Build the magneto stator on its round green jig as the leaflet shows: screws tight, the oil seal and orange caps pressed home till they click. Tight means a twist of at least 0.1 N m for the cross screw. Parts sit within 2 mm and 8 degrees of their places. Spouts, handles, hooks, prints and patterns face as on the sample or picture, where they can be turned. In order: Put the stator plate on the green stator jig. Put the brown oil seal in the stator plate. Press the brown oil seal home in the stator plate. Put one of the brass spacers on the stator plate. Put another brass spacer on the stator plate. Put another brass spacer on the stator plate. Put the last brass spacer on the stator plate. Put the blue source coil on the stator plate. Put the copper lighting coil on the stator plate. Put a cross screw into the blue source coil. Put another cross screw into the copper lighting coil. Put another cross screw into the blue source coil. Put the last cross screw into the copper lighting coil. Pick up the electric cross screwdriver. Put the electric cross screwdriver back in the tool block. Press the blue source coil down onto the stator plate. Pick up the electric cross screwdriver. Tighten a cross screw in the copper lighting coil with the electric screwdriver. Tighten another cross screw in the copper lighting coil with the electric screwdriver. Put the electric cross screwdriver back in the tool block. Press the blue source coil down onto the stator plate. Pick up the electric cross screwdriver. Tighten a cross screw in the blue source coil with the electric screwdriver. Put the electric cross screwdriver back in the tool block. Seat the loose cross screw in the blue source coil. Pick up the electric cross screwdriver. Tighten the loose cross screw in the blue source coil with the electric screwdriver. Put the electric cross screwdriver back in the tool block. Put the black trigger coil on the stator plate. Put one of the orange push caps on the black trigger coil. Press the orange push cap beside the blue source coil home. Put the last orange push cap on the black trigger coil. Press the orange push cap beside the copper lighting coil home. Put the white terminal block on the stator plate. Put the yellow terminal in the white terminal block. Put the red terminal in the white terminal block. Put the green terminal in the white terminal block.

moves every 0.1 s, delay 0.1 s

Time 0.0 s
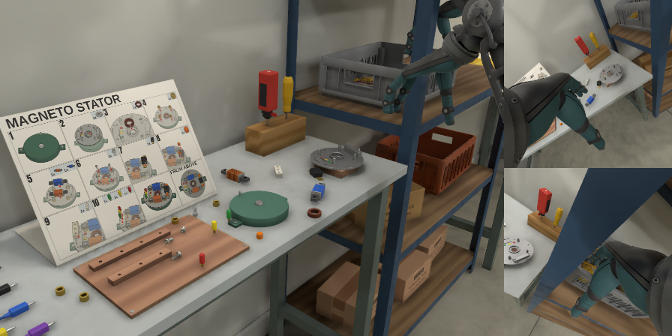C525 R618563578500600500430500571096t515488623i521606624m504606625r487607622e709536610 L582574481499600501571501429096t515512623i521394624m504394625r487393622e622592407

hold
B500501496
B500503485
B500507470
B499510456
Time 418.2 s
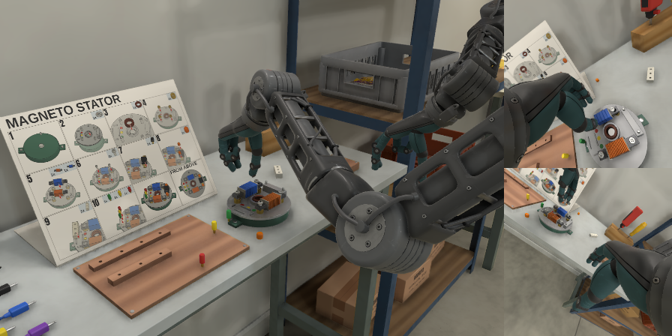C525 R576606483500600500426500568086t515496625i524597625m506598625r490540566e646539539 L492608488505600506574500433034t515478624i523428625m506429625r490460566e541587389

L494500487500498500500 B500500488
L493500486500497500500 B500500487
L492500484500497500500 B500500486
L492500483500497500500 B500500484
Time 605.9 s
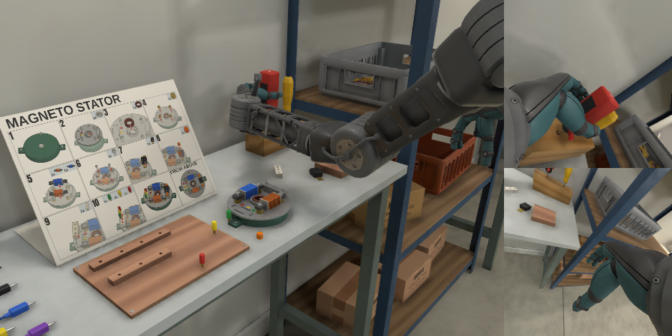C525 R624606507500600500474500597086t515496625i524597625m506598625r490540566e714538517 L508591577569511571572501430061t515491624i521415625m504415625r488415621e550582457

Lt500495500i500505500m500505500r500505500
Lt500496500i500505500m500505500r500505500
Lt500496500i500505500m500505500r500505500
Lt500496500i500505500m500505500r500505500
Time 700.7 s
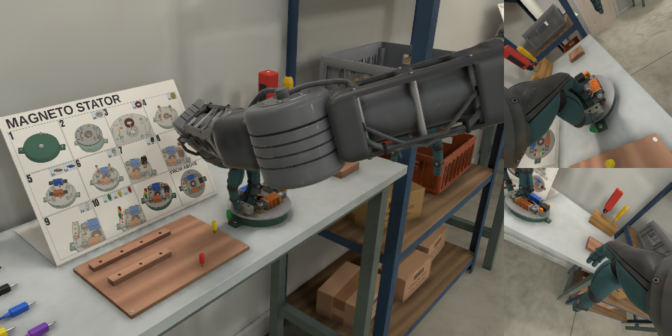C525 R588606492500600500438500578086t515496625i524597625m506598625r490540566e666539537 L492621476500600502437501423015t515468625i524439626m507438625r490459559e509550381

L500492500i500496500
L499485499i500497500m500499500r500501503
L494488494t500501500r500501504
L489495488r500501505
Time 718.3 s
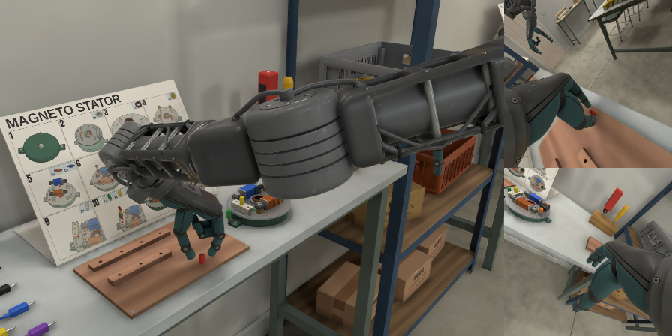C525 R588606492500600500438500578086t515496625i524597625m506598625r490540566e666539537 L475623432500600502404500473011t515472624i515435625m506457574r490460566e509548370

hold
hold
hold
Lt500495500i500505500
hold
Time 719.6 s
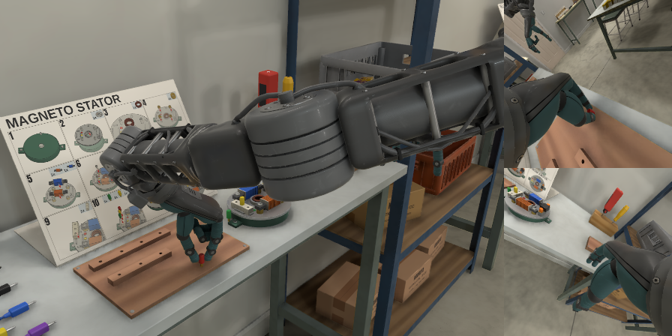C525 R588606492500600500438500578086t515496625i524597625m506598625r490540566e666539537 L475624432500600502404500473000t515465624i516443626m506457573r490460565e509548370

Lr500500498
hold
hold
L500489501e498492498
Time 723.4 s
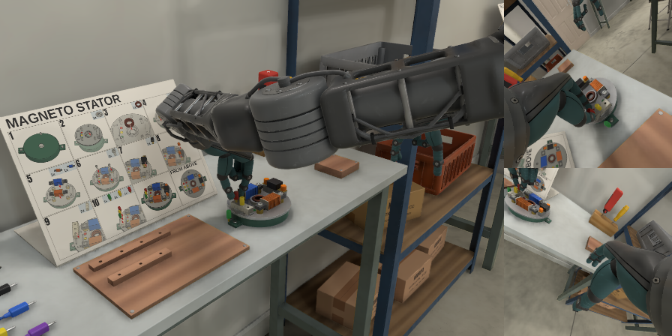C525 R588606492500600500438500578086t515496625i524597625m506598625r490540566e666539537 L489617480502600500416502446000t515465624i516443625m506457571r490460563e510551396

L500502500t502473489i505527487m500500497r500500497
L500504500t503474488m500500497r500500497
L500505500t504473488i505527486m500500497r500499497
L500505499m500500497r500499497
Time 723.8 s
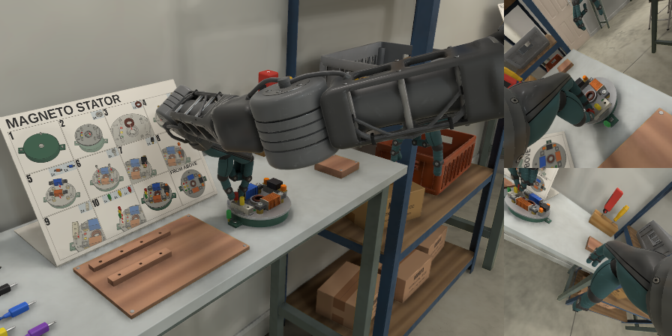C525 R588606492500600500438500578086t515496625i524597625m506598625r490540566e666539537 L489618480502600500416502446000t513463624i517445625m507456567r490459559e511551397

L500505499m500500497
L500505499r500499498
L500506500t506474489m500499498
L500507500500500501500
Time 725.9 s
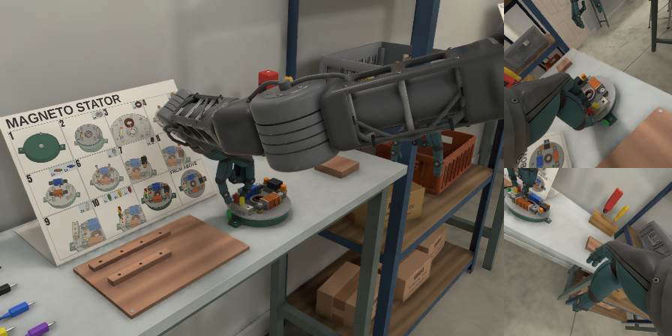C525 R588606492500600500438500578086t515496625i524597625m506598625r490540566e666539537 L489619479501600500416501446011t514471624i515435625m507456568r490459562e511552396

Li500501500m500501504
L500493500
L500483500
L499478500500497500500m500499502
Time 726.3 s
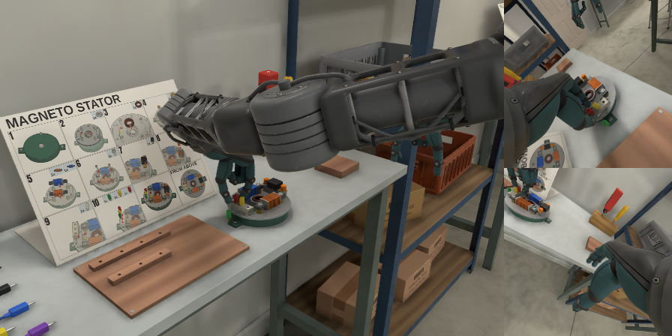C525 R588606492500600500438500578086t515496625i524597625m506598625r490540566e666539537 L489617480501600500416501446010t515471624i515435625m507458572r490460566e510550395

L499482499500491499500e495490485
L499489497500486499500
L498495496500483500500m499499501
L499498497500482500500
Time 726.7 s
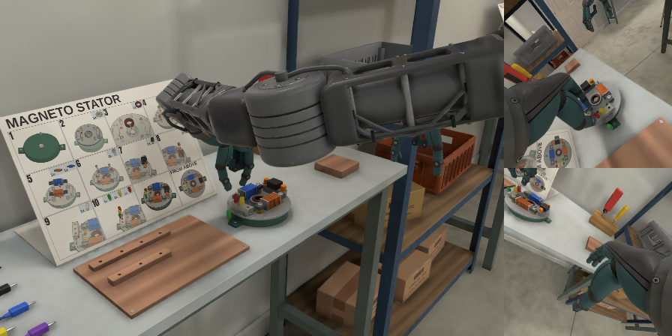C525 R588606492500600500438500578086t515496625i524597625m506598625r490540566e666539537 L488610479502600500425502434010t515471624i515435625m507457574r490460566e508547388

L499499497500482499500
L498500497500482499500
L498500497500482500500
L499500497501482500500
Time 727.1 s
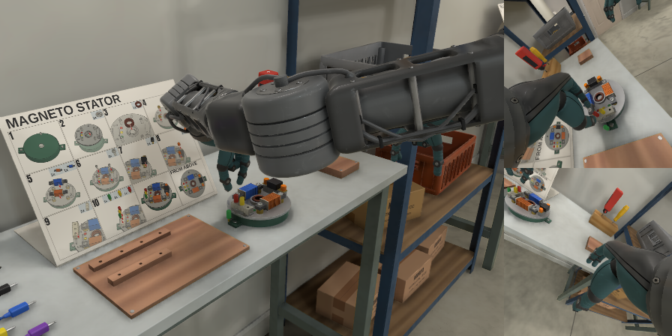C525 R588606492500600500438500578086t515496625i524597625m506598625r490540566e666539537 L488610478503600501445502416010t515471624i515435625m506457574r490460566e508547379

L498500497501482500500
L498501497500482499500
L498500497500482499500e500492485
L499500497500482500500
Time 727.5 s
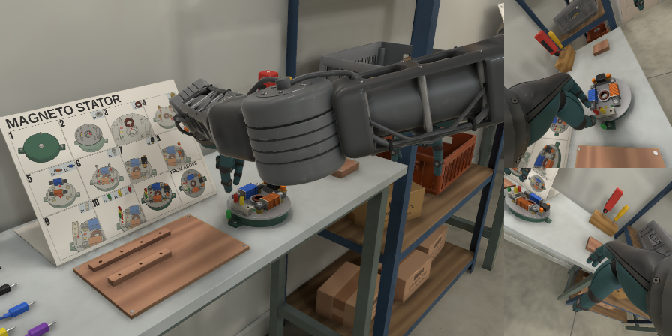C525 R588606492500600500438500578086t515496625i524597625m506598625r490540566e666539537 L487610476503600502470502405010t515471624i515435625m506457574r490460566e508545372

L498500497500482500500
L498500497500482500500
L498500496500482500500
L498500496500482500500
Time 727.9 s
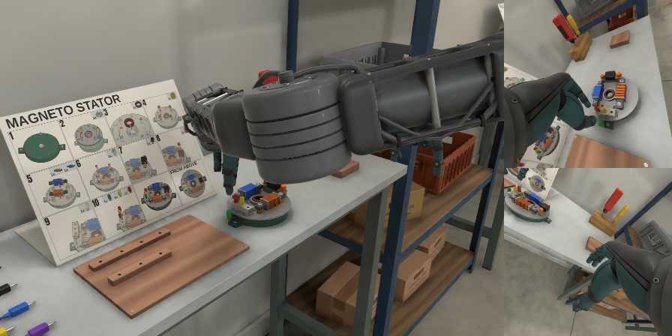C525 R588606492500600500438500578086t515496625i524597625m506598625r490540566e666539537 L486610475503600502496502400010t515471624i515435625m506457574r490460566e508542367

L498500497500482500500
L498500497500482500500
L499500497501482500500
L499501497501482499500
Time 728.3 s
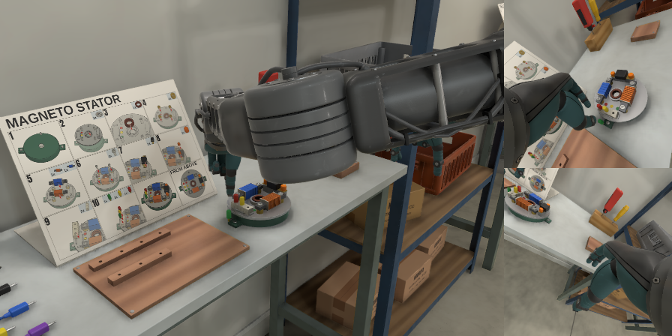C525 R588606492500600500438500578086t515496625i524597625m506598625r490540566e666539537 L485610474502600503522502403010t515471624i515435625m506457574r490460566e509541363

L498502497500482499500
L498506498500483500500
L499512498500486500500e500501501
L500517499500491500500
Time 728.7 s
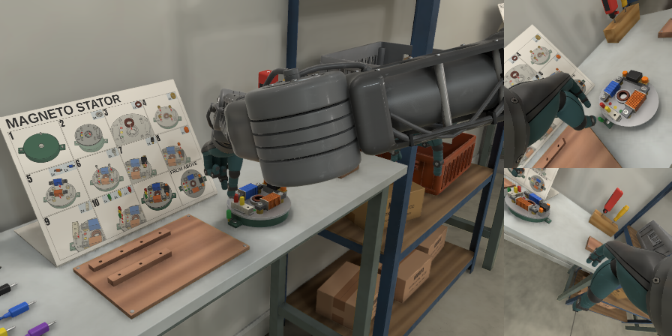C525 R588606492500600500438500578086t515496625i524597625m506598625r490540566e666539537 L484612472502600504546503411010t515471624i515435625m506457574r490460566e509541363

L500520500
L500518499500499500500
hold
L500502500
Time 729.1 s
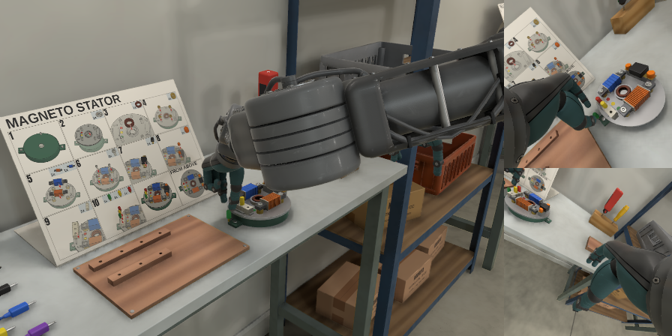C525 R588606492500600500438500578086t515496625i524597625m506598625r490540566e666539537 L484619472502600504551502414010t515471624i515435625m506457574r490460566e509543364

hold
hold
hold
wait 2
L500505500
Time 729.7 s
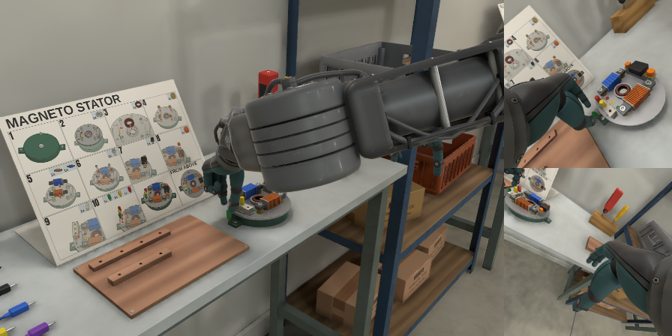C525 R588606492500600500438500578086t515496625i524597625m506598625r490540566e666539537 L484619472502600504551503414010t515471624i515435625m506457574r490460566e509543364

L501511500
L501513500
L500510500
L500506500
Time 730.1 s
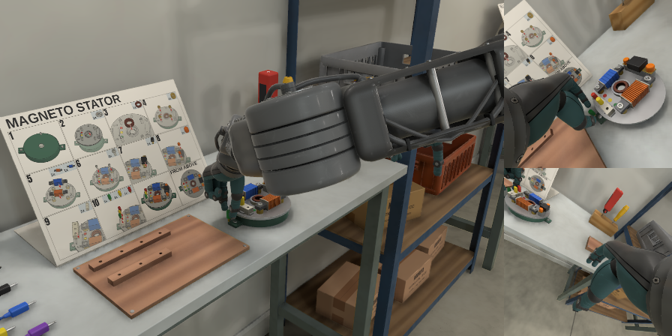C525 R588606492500600500438500578086t515496625i524597625m506598625r490540566e666539537 L485624472502600504551503414010t515471624i515435625m506457574r490460566e509545365

hold
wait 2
Lt500496500i500505500
hold
Li500505500
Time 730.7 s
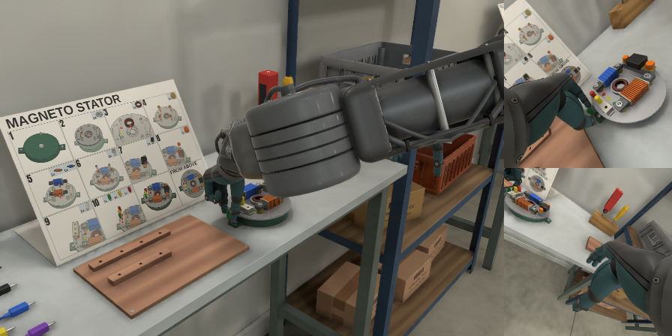C525 R588606492500600500438500578086t515496625i524597625m506598625r490540566e666539537 L485624472502600504551503414007t515469624i515437626m506457574r490460566e509545365

Lt500497500i500505500
Lt500497500i500505500
Lt500497500i500505500
Lt500496501i501506500
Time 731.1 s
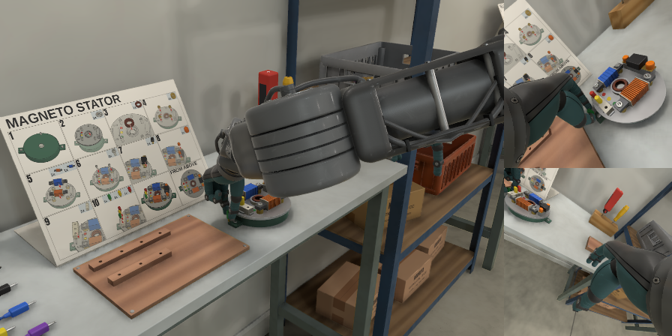C525 R588606492500600500438500578086t515496625i524597625m506598625r490540566e666539537 L485624472502600504551503414001t515466624i516443626m506456574r490460566e509545365

Lt501498500i501504499m500500499
Lt501498499i501503498m500500498r500500498
Lm500500497
Lr500499498
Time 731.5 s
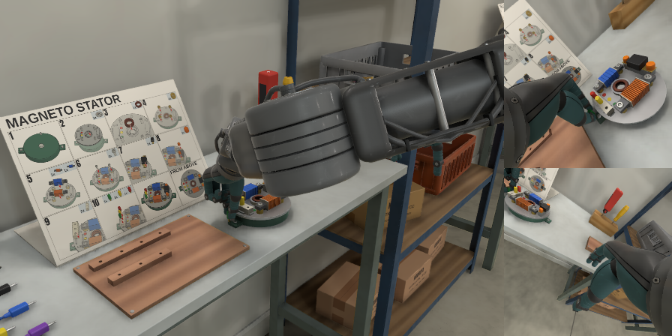C525 R588606492500600500438500578086t515496625i524597625m506598625r490540566e666539537 L485624472502600504551503414001t515467625i516445626m506456573r490460565e509545365

Li500501499
hold
L500494500
L500483500
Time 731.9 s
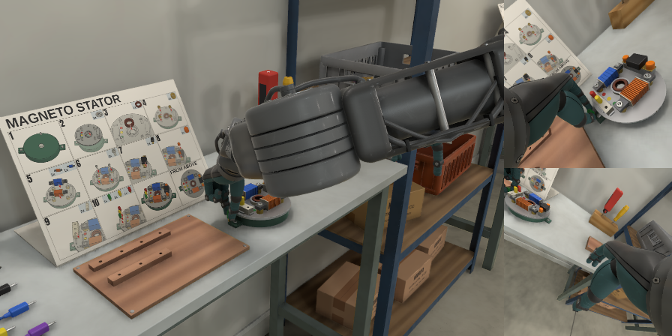C525 R588606492500600500438500578086t515496625i524597625m506598625r490540566e666539537 L485624472502600504551502414001t515466624i516444625m506456571r490459563e509545365

L499473500500501500500
L500469500500502500500
L502473501500506500500
L504481501500512500500
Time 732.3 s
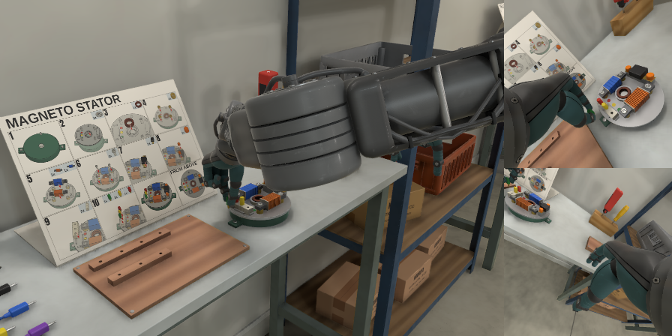C525 R588606492500600500438500578086t515496625i524597625m506598625r490540566e666539537 L485613473502600504549503413001t515466624i516444625m506456571r490459563e509541362

L506489501500517500500
L506494501499518500500
L506497501499518500500
L507498501500518500500
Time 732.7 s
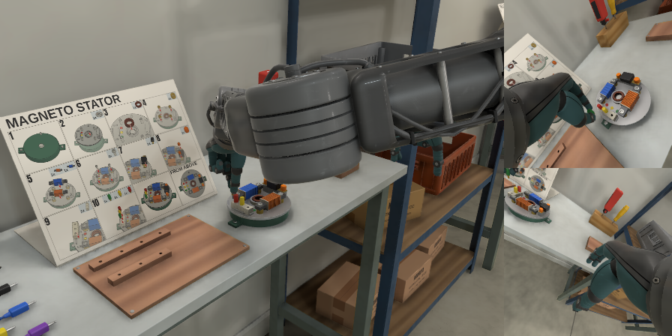C525 R588606492500600500438500578086t515496625i524597625m506598625r490540566e666539537 L487608473502600503527502404001t515466624i516444625m506456571r490459563e509540362

L507499501500518500500
L506500501499518500500
L506500502499518500500e498500508
L506501501500518500500e498500508
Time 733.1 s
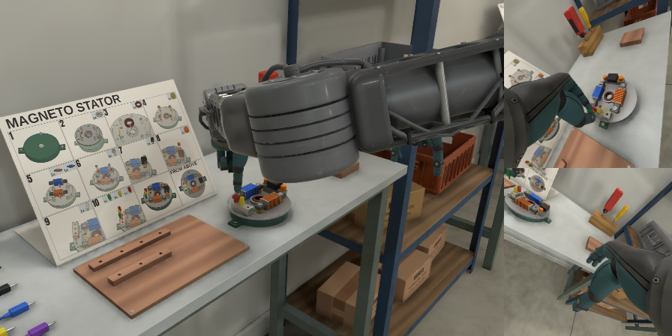C525 R588606492500600500438500578086t515496625i524597625m506598625r490540566e666539537 L490608473503600502500502400001t515466624i516444625m506456571r490459563e508540364

L506501501500518500500
L507502500499519500500
L506504501499518501500
L506506501500518501500
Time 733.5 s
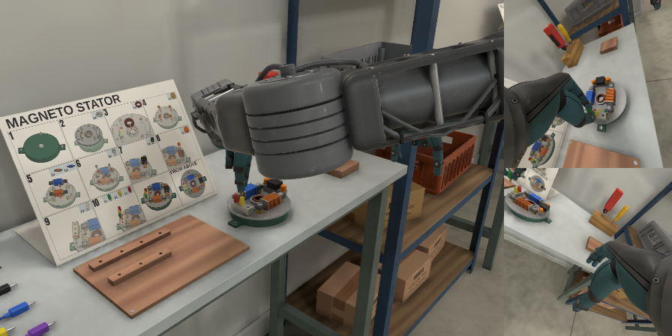C525 R588606492500600500438500578086t515496625i524597625m506598625r490540566e666539537 L493609474503600501474501404001t515466624i516444625m506456571r490459563e508542368

L506510501500516500500
L504515500499512500500
L502514500499507500500
hold
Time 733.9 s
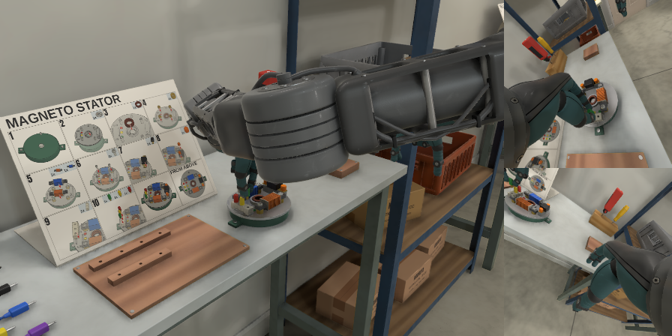C525 R588606492500600500438500578086t515496625i524597625m506598625r490540566e666539537 L495614474502600500454500411001t515466624i516444625m506456571r490459563e508545373

L500501500
hold
L500500500
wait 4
L500501500498500501500
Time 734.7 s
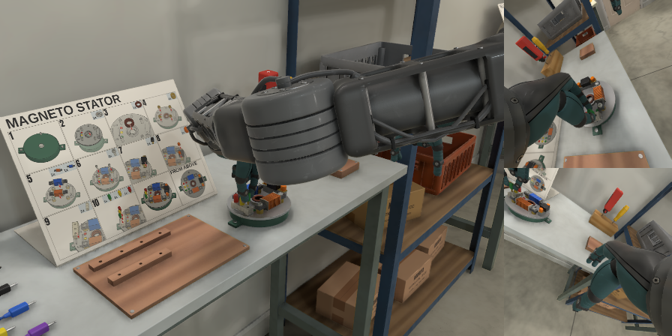C525 R588606492500600500438500578086t515496625i524597625m506598625r490540566e666539537 L495615474502600499454500411001t515466624i516444625m506456571r490459563e508545373

L499503501497500501500
L499503501498500501500
L500503501
L501504500
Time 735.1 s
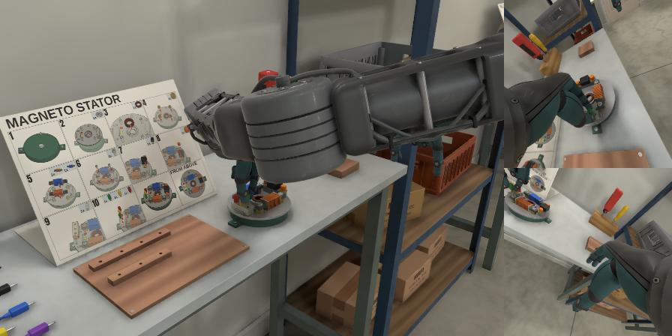C525 R588606492500600500438500578086t515496625i524597625m506598625r490540566e666539537 L495616474501600497454497411001t515466624i516444625m506456571r490459563e508545374

L501505500
hold
hold
hold
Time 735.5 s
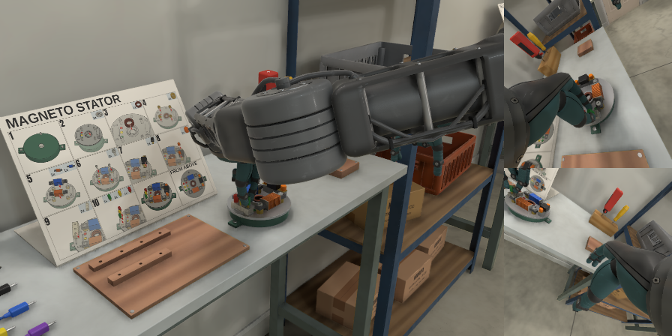C525 R588606492500600500438500578086t515496625i524597625m506598625r490540566e666539537 L495617474501600497454497411001t515466624i516444625m506456571r490459563e508546374

Lt501491497i501508497m500500499r500500499
L500500500499500500500t502482493i503517493m500500497r500500498
L500502500t503473489i505525488r500500497
L500504500t503474489i505526488m500500497
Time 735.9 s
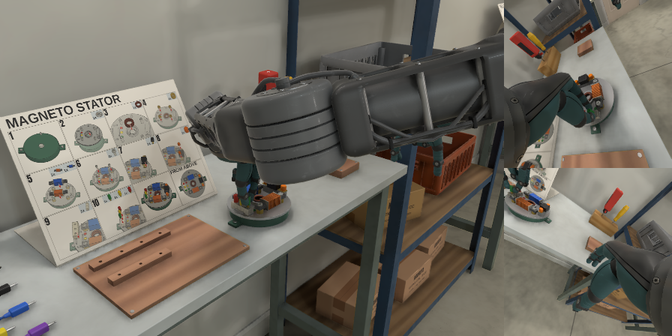C525 R588606492500600500438500578086t515496625i524597625m506598625r490540566e666539537 L495617474501600496454497411000t515464623i517445625m506456569r490459562e508546375

L500505500m500500497r500500497
L500505500i505526487
L500505500m500500497r500499497
L500505499
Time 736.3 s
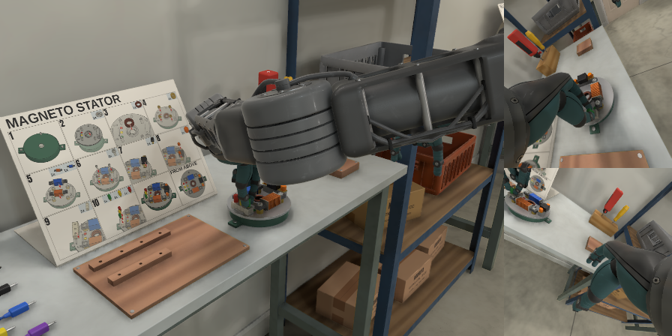C525 R588606492500600500438500578086t515496625i524597625m506598625r490540566e666539537 L495619474501600496454497411000t515464623i516445625m506456566r490459558e508547375

L500506499i505525487m500500497r500499498
L500508499
hold
hold
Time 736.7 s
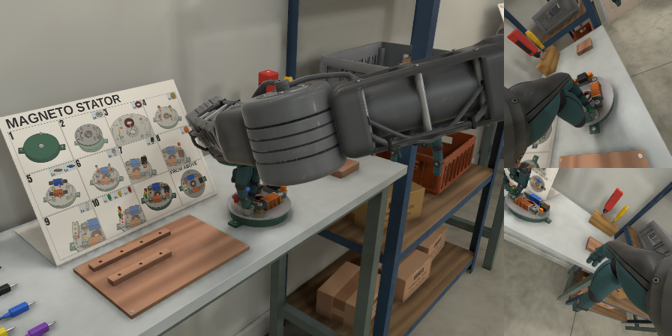C525 R587606492500600500438500578086t515496625i524597625m506598625r490540566e666539537 L495619474501600496454497411000t515464624i516446625m506456563r490458556e508547375

L500504499
L500501499
L500501499
L500501499
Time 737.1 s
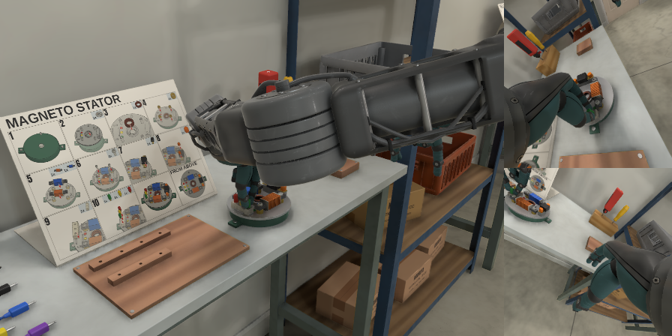C525 R588606492500600500438500578086t515496625i524597625m506598625r490540566e666539537 L495619474501600496454497411000t514464624i516446625m506456563r490458556e508547375

hold
hold
Lt505474488i505524488m500499499r500499500
L500500500
L501500499
